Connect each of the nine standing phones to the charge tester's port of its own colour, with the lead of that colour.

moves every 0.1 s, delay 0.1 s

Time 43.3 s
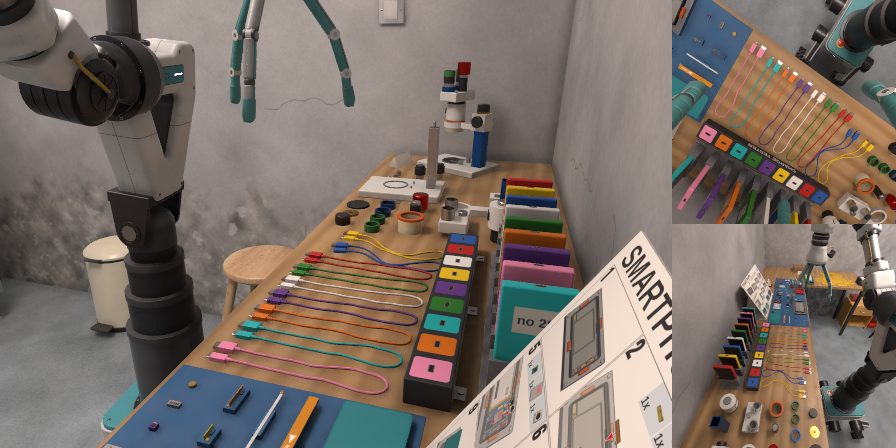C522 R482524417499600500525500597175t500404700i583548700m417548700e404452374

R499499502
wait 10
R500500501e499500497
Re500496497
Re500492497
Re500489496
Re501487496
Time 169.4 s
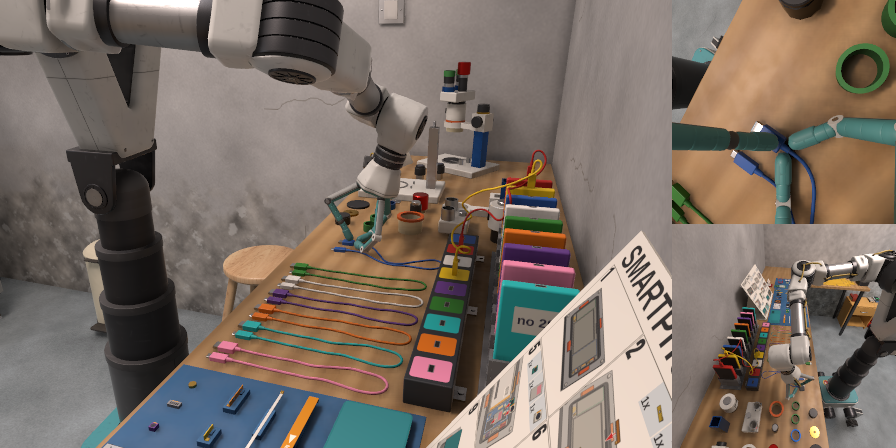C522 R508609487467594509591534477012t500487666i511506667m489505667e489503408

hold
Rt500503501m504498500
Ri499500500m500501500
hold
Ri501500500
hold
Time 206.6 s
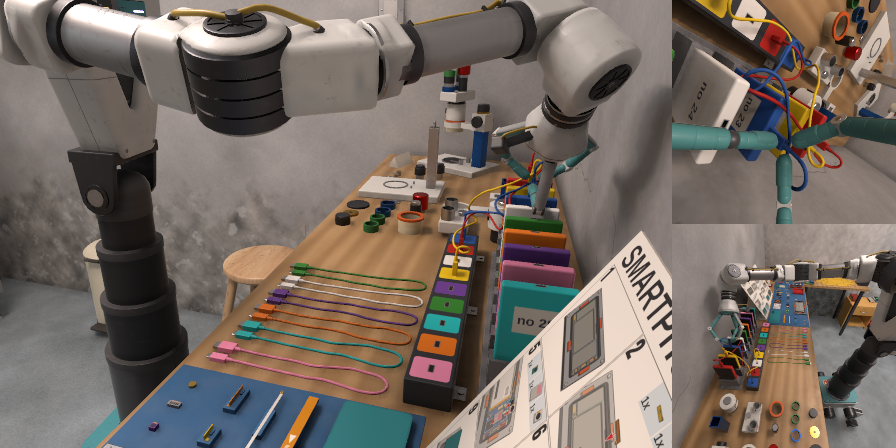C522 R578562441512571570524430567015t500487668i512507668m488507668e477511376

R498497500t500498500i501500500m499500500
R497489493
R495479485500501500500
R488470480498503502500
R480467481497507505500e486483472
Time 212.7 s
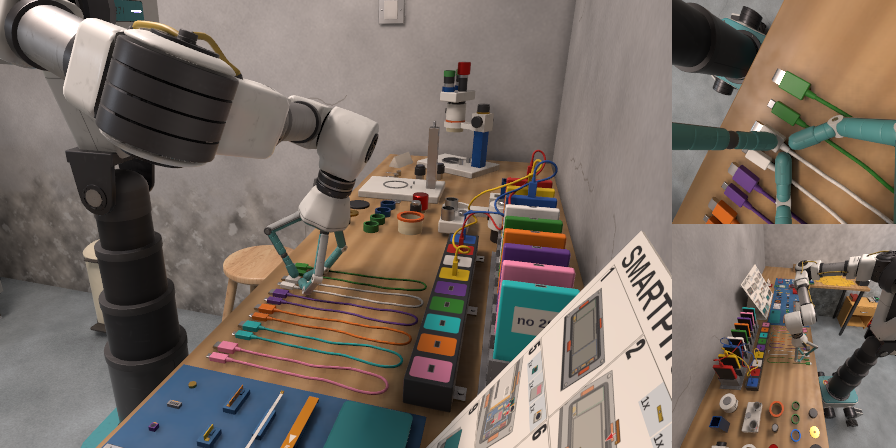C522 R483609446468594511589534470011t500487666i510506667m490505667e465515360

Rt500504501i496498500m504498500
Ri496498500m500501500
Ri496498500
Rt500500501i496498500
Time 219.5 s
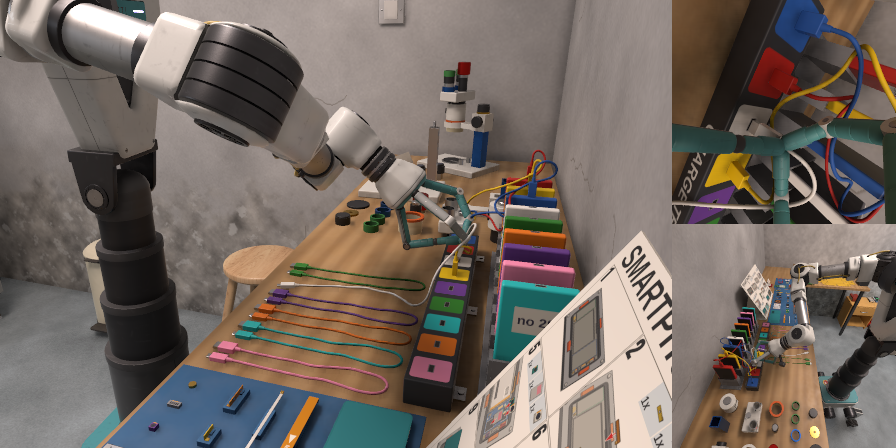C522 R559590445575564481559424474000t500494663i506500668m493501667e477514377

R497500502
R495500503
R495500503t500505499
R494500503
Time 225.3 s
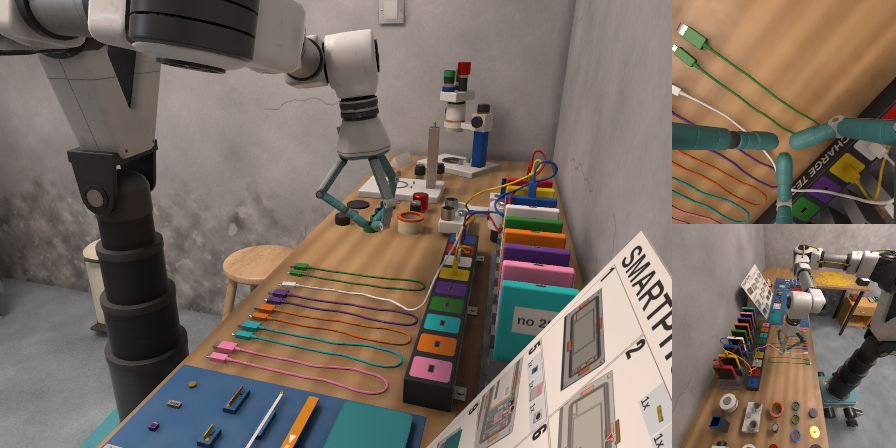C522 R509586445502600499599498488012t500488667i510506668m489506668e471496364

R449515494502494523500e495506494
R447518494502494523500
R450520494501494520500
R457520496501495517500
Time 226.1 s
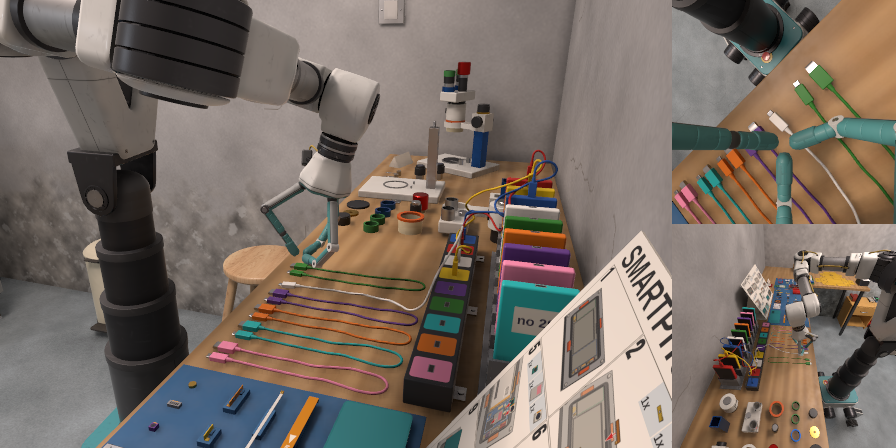C522 R482597441467594500594533498012t500488667i510506668m489507668e469504361

hold
hold
hold
hold
R500504500500506500500
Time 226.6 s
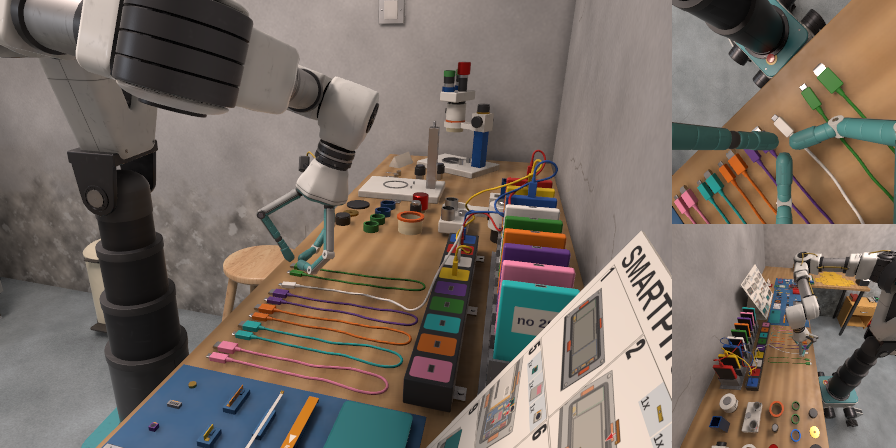C522 R481599441466594501594534498012t500488667i510506668m489507668e468505361

R500509500500511500500
R500515499500514500500
R500517500500514500500
R500517500500510500500
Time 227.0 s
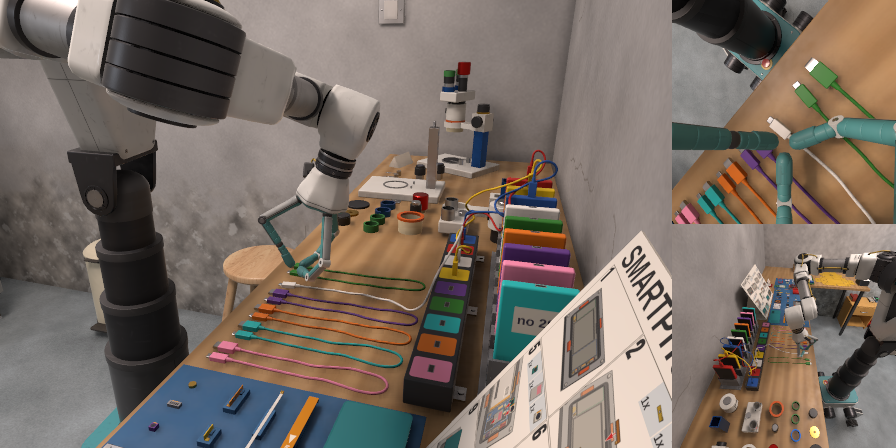C522 R482604441466594506593534484012t500488667i510506668m489507668e466508359

R500515500
R498512501
R497507501
R496504502e499499499
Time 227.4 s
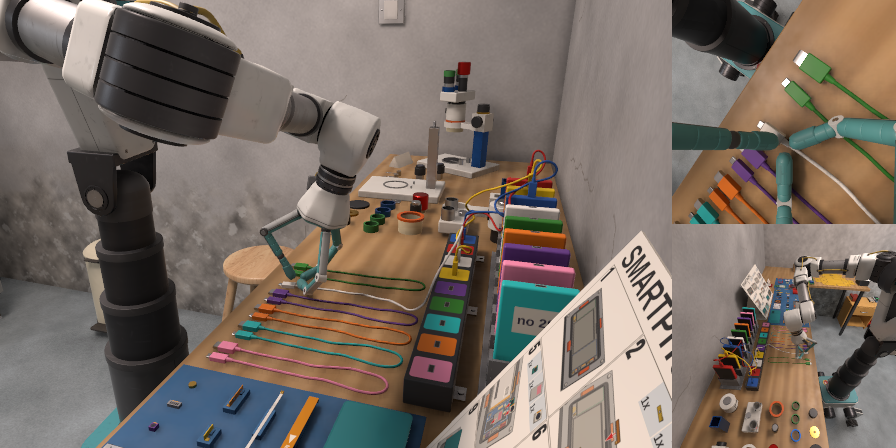C522 R481608441466594507592534481012t500488667i510506668m489507668e465511359

R496502502
R497504502
R498506502
R499508501
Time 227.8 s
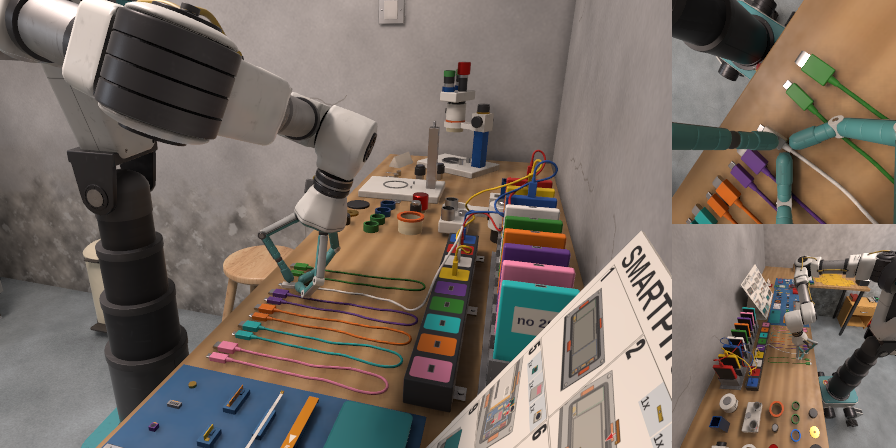C522 R481609441466594507592534481012t500488667i510506667m489506667e465511359

R499508501
R499508501
Rt500501501i501501501
R498508501
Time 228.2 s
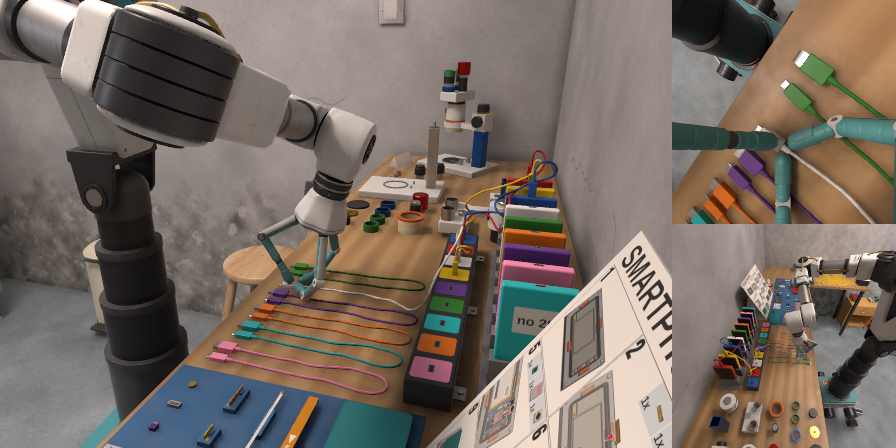C522 R481609441467594507592534481012t500487666i510505666m489505666e465511359

Ri501502502
Rt500502502m500502502
hold
Rt500504502i497499502m504499502
Rt500504501i497499501m504499501
Ri496498501m504499501
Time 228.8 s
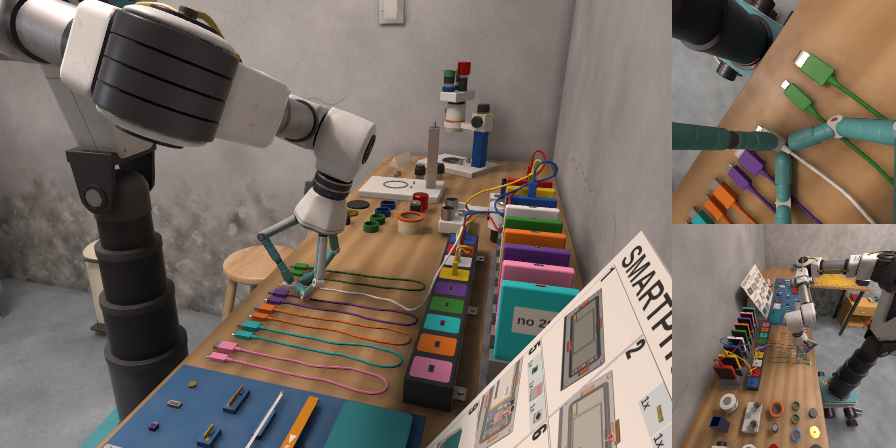C522 R481609441467594507592534481009t500487667i508504667m491505667e465511359

Rt500504501i496498501m500501501
Ri496498501
Ri500500501
Rt500504501i501501500
Ri501501500
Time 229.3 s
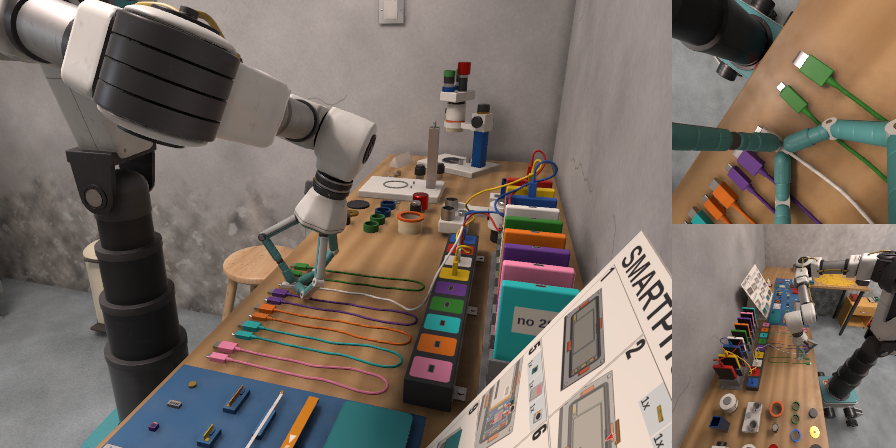C522 R481609441467594507592534481007t500489666i506503667m490505667e466511359

R498508500
Rm500501501
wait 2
Rt500499501i499500500m501500500
Rt500501500i497498498m504499499
Rt500503499i495497497m506498497
hold
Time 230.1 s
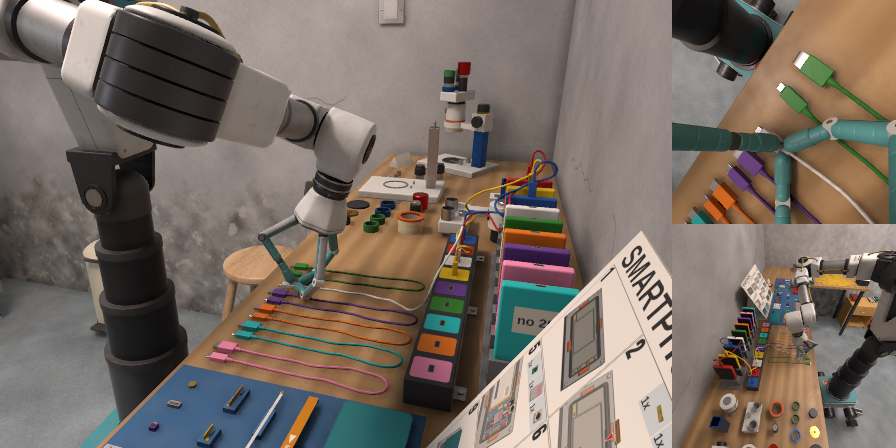C522 R481609441467594507592534481007t500489665i506503666m490504666e466511359

R498505500
R498500500
R498497500
hold
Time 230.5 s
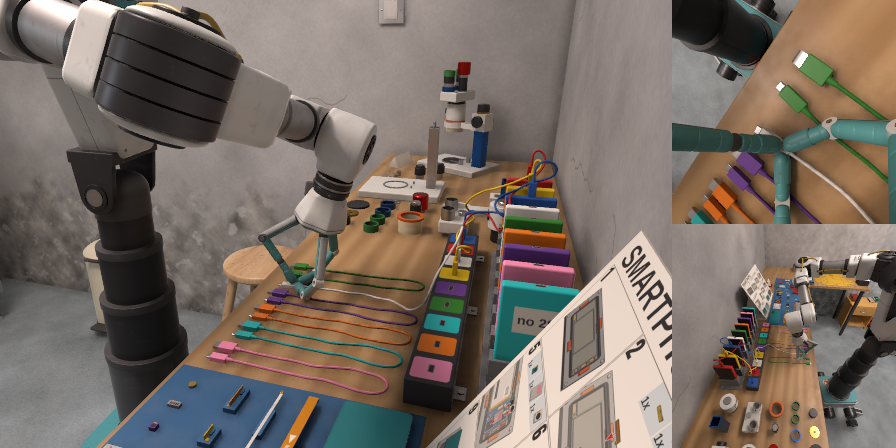C522 R481609441467594507592534481004t500492664i506503666m491504666e465511359

R498495501m505498498
R498493501t500501500i494498497
R499489501m505498498
R499486501t500502500m505498498
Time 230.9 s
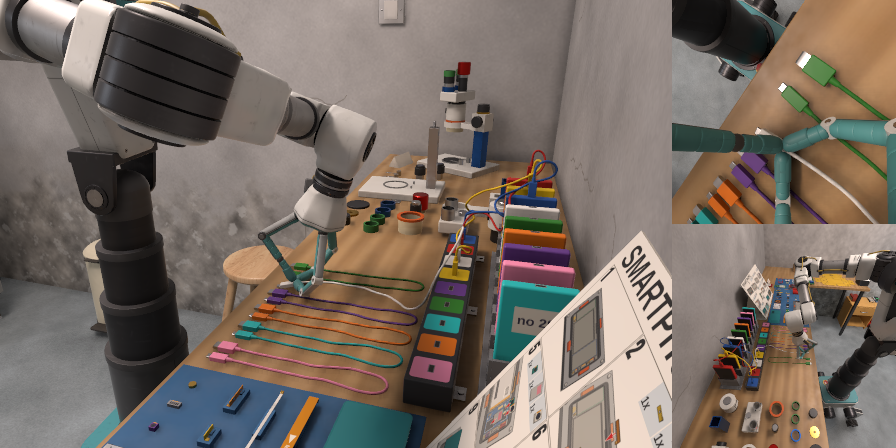C522 R480607441466594507592534481002t500492665i506502666m491503666e465510359

R500482501
R500479501i494498497
R500477501m505498498
R499476501
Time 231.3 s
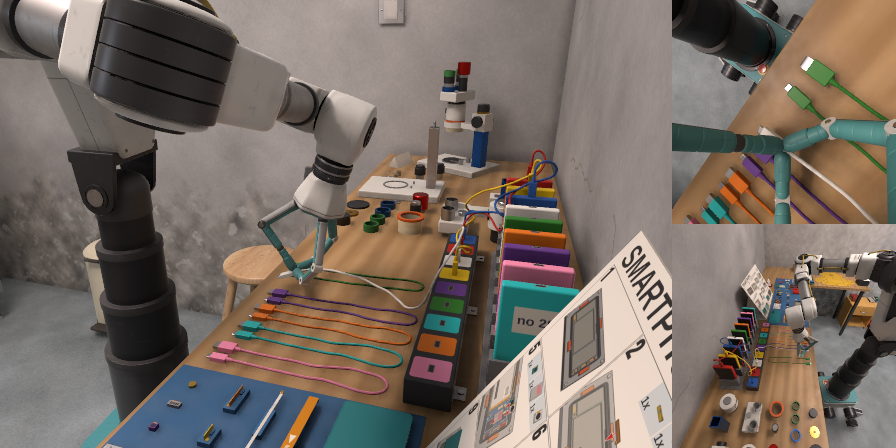C522 R481601441467594507592534481002t500493665i506502667m492503666e465507358

R499480502m506498498
R499487502t500502500
Ri493497497
hold
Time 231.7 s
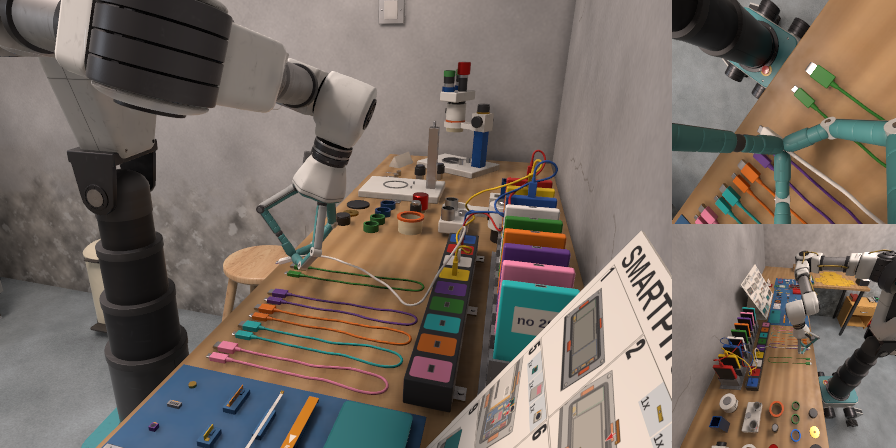C522 R480596441467594507592534481002t500493665i506502667m492503667e465504357

hold
Rt500502499i492497496m506498497
R501497501t500503498i491496495m508497496
R504487500502497497500t500506496i488494492m511495493
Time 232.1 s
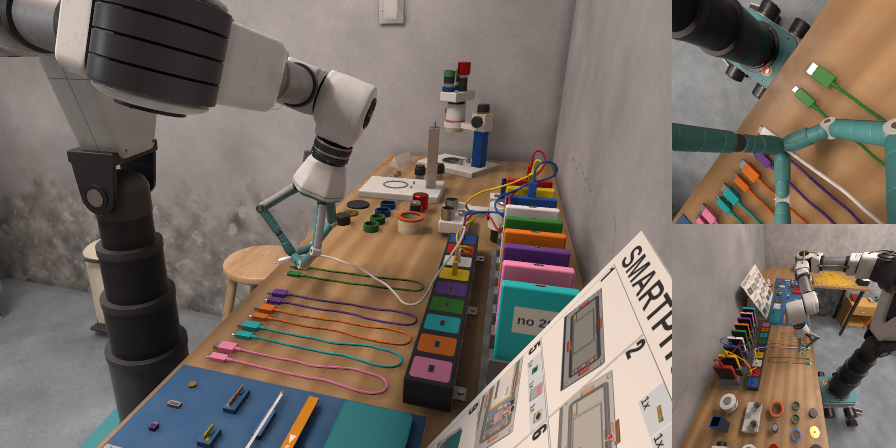C522 R481596441467594507592534482001t500494665i506502668m492503667e465504357

R509475499504494494500t500507496i487494492m512495493
R515460498506490491500e490476487
R520450497507487489500
R523447497509485488500m512495493
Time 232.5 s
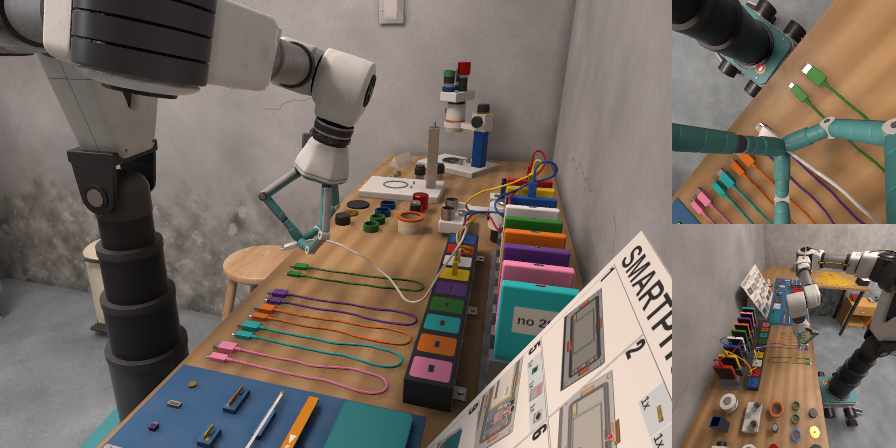C522 R487582440476596510597525495000t500495664i506502668m492503667e463497354

R525449496509485487500
R527454496509485487500
R529459496509485487500
R530464496509485487500
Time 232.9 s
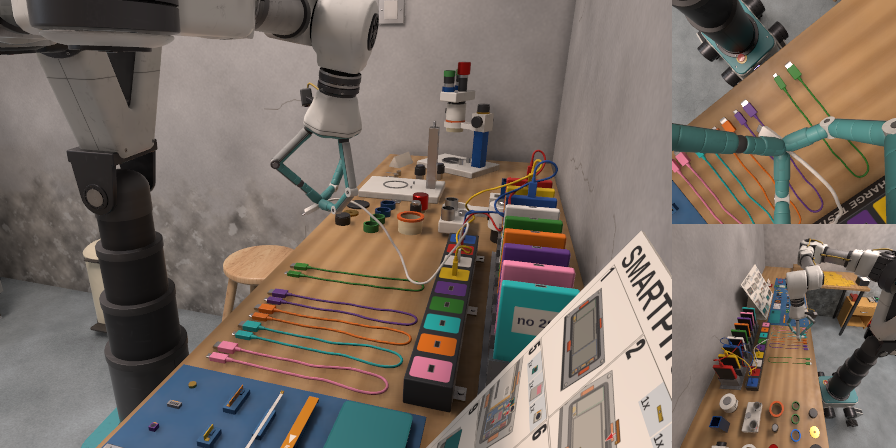C522 R496569439487598517599511512000t500495664i506502668m492502667e458491349

R531467496510485486500
R531469495510485486500
R532471495510485486500e486495490
R533473495509484486500e488497491
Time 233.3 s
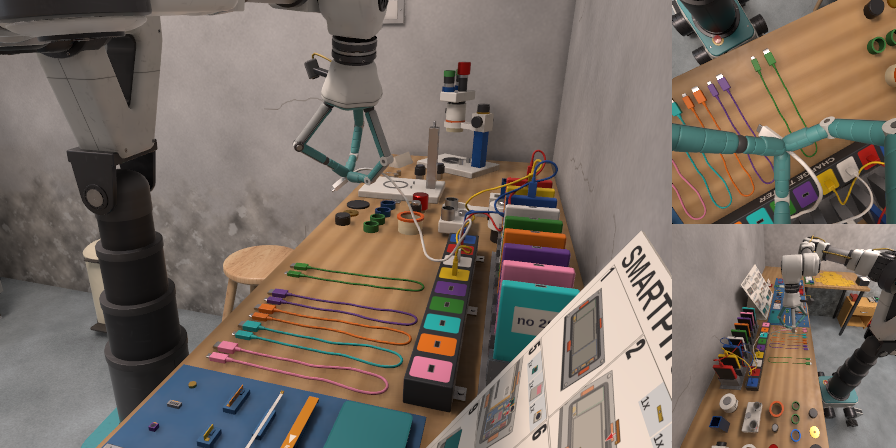C522 R509557438500596529594490532000t500495664i506502668m492502667e453489346

R533475495509484486500
R534477495509485486500
R535478494509485486500
R537481494509485486500
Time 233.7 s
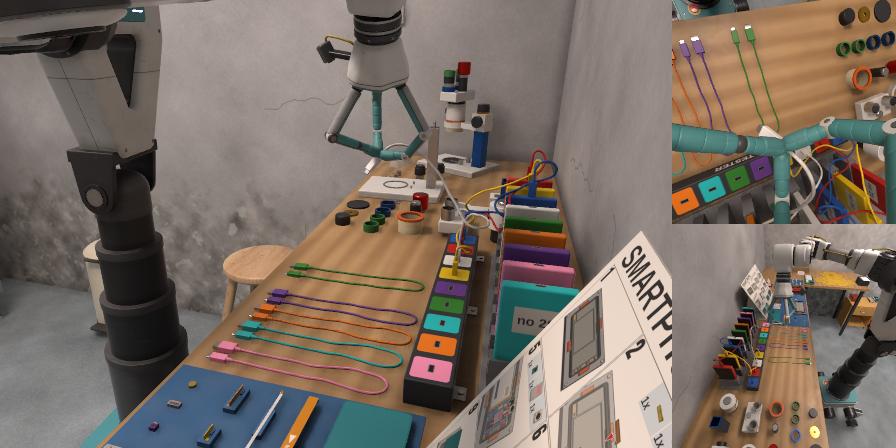C522 R522549436509591540584471547000t500495664i506502668m492502667e450490344

R538484494510485486500
R540488494510485486500
R542490494510485486500
R544494493509485486500e508513506
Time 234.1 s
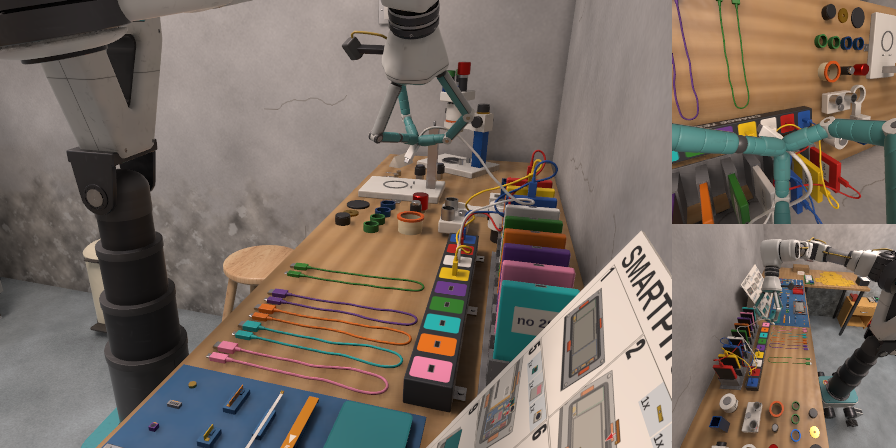C522 R537544435515584553568453556000t500495664i506502668m492502667e451494344

R546498493509485486500e513514510
R548502492509485486500e516515513
R550505492509485486500
R552508491509485486500
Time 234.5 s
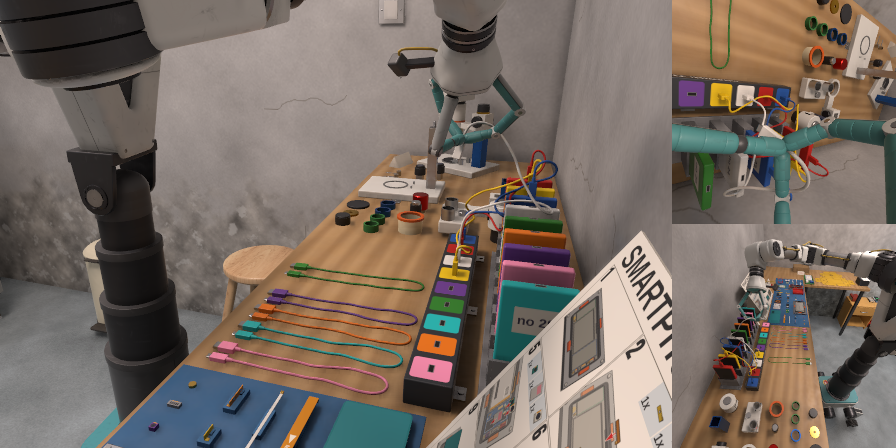C522 R551544432517576563551439560000t500495664i506502668m492502667e457499349

R552511491509485486500
R548516493508487488500
R540520494506490491500
R528521496503494494500
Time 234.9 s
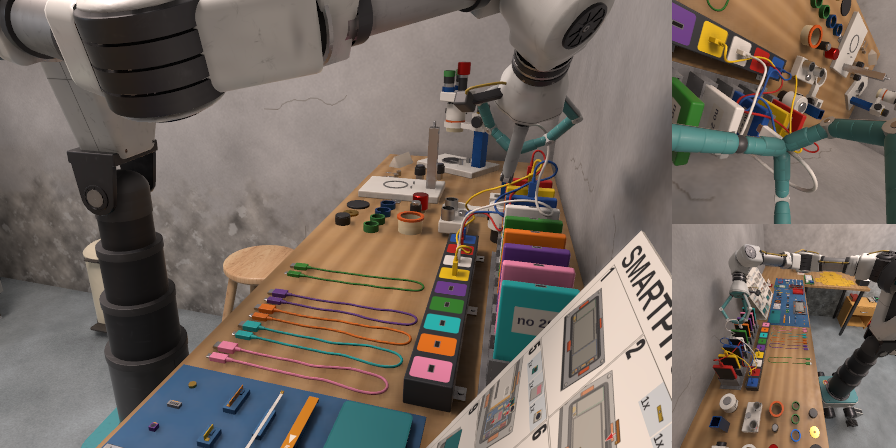C522 R570550430515566573531426560000t500495664i506502668m492502667e467506360

R517519498502497496500
R508515499
R503509500
R500504501
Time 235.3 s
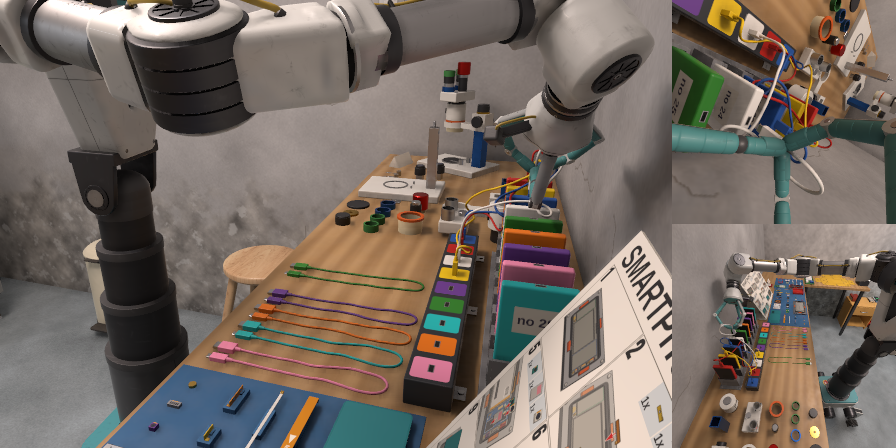C522 R573555429515565574528425560000t500496664i506502668m492502667e470509365

hold
hold
hold
hold
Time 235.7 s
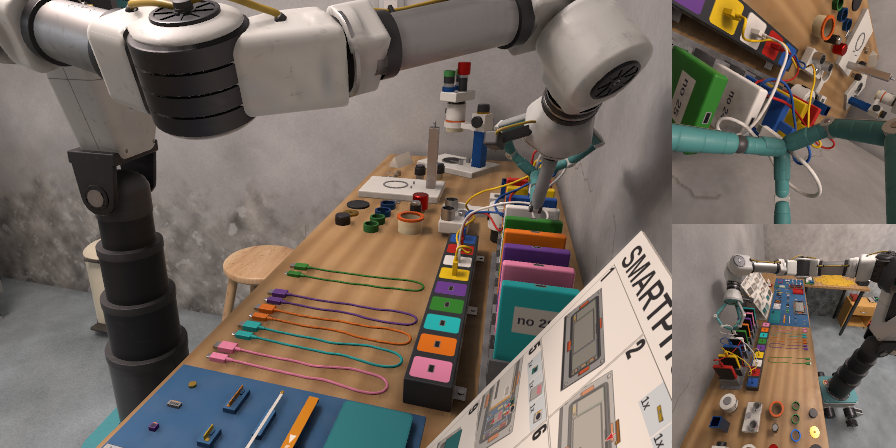C522 R573556429515565574528425560000t500496664i506502668m492502667e470509364

hold
R494499502499499499500
R488499503e493499491
R481499504499498498500
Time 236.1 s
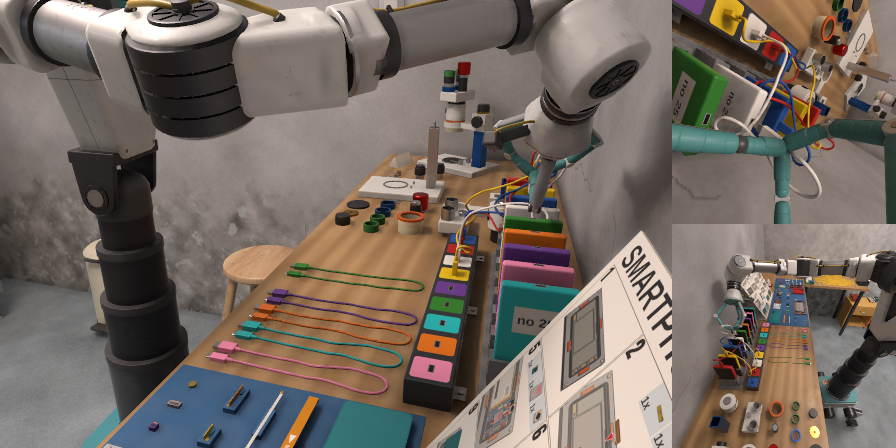C522 R572556429515565574527425561000t500496664i506502668m492502667e469509363

R476498504500497498500
R473499505
R473499505
R473500506
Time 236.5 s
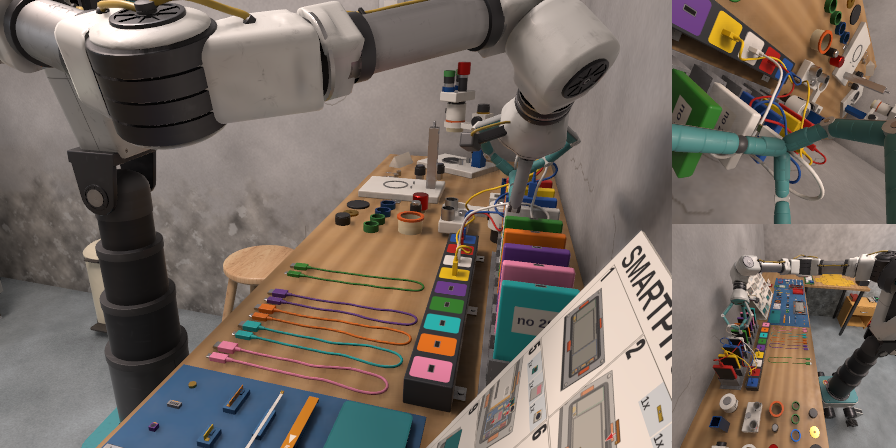C522 R564556430515565574524425561000t500496664i506502668m492502667e463511356

R475503506
R483507505
R494510502
R507509499e506501506
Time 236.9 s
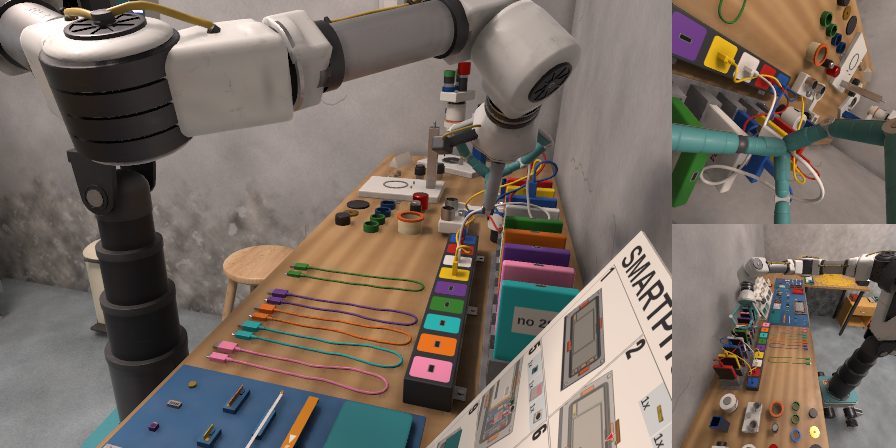C522 R558558432515565574524425561000t500496664i506502668m492502667e458513352

R517506497
R523502495
R524500496
R524497495
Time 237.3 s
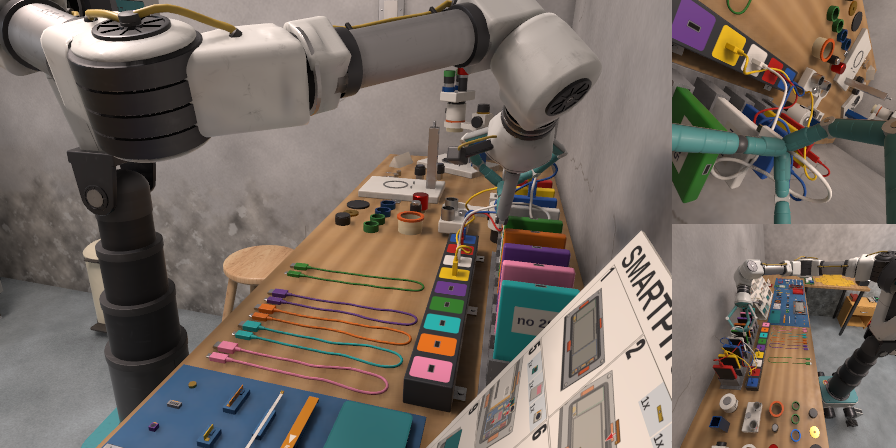C522 R564560430514565575524425561000t500496664i506501668m492502667e463512358

R523495496499500500500
R519493499
R514491503
R509491505
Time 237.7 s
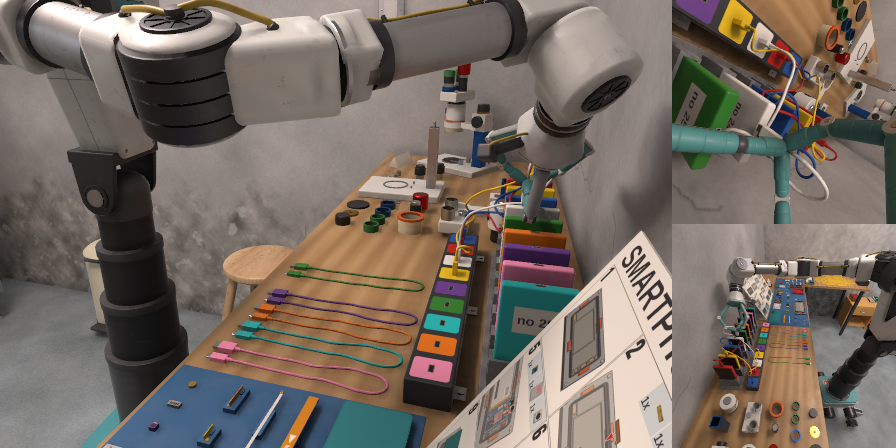C522 R572558429514565574524425561000t500496664i506501668m492502667e470510364

R505492505
R502494504
hold
hold
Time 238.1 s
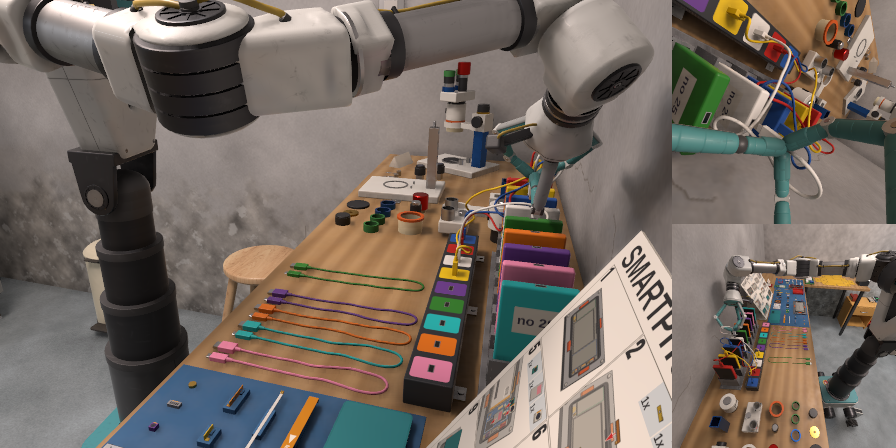C522 R573556430514566574524425562000t500496664i506502668m492502667e471509366

hold
R499500508500500498500
R498502514500500497500
R497505515
R497506512
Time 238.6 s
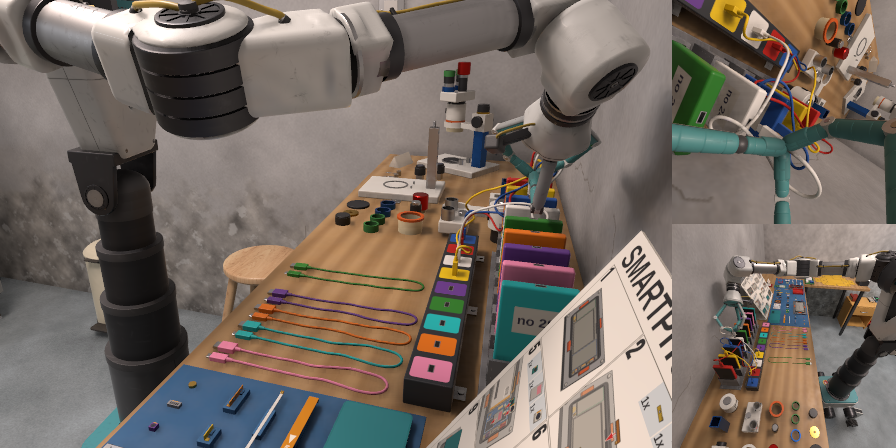C522 R573557433515565574523424562000t500496664i506502668m492502667e470511365

R497506506
R497504502
R495502498e497499496
R494500495
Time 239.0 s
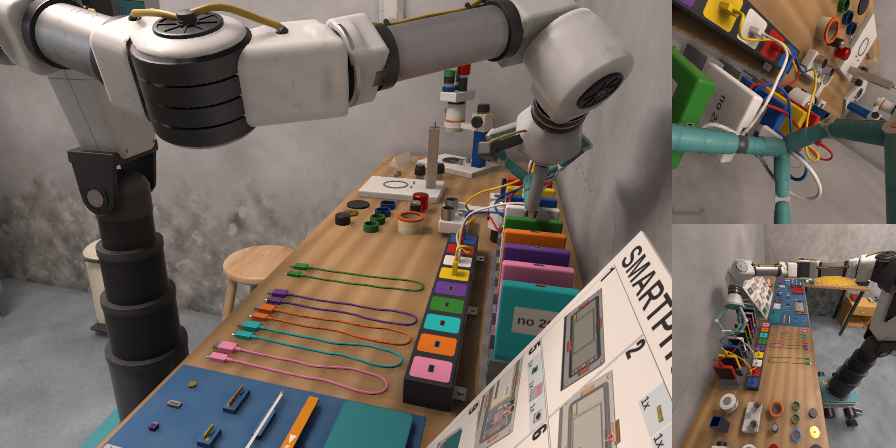C522 R573559434516565574522424562000t500496664i506502668m492502667e470512364

R492499493
R491499492
R489500492
R487500492
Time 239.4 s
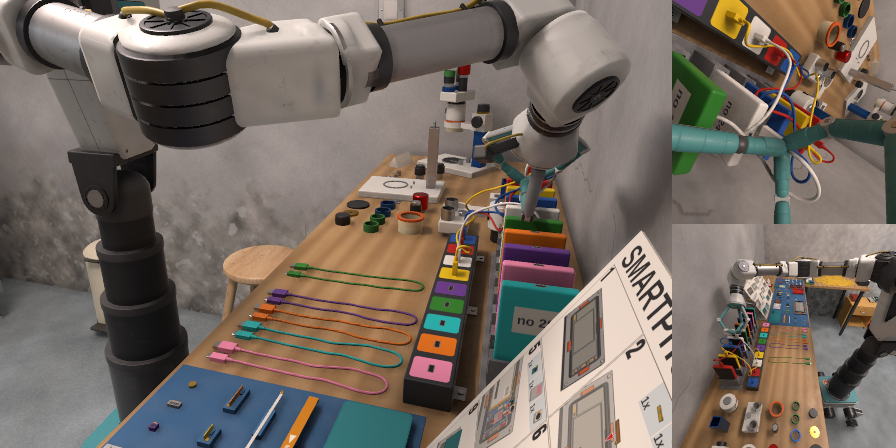C522 R570559431516565574522424562000t500496664i506501668m492502667e467511361

R486500492
R485500493i486494492
R489500495
R495500498
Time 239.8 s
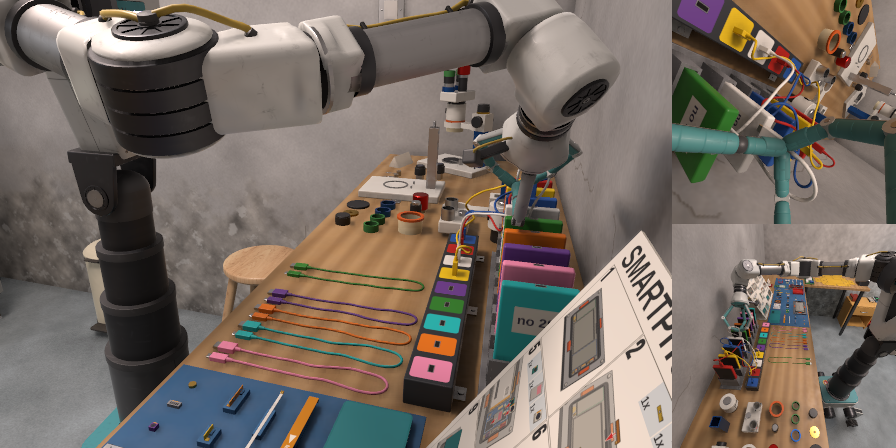C522 R566560428516565574522424561000t500496664i506502668m492502667e463512357

R504499501
R511499503
R516498504
R516497505
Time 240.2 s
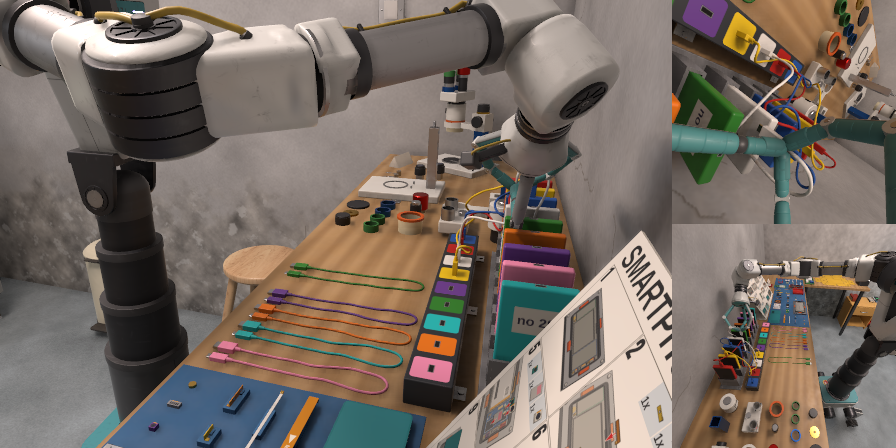C522 R568560428516565574522424561000t500496664i506502668m492502667e466512360

R513497504
R508497503
hold
R501498502
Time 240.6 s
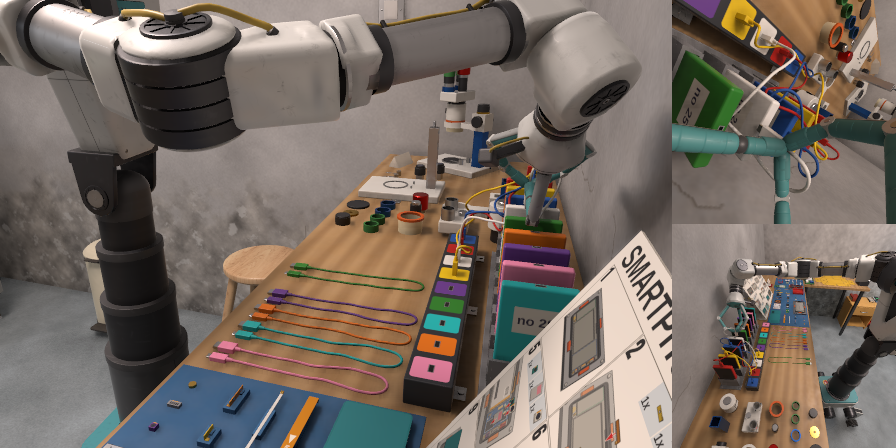C522 R572559429516565574522424561000t500496664i506502668m492502667e469512363

hold
hold
hold
R500496501499502500500
R501494501499504501500
